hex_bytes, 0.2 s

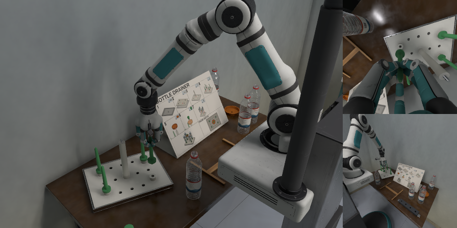R -99 780 996, 1 100 0, -68 0 74, 8, tips 0 -12 146, 12 -4 146, 8 10 146, -7 9 146, -11 -4 146. Base. Camera 997, -1 54 84, 100 2 0

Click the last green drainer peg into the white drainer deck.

80980585A800800800FFF800800800800800800800800800800800800800800800800800800
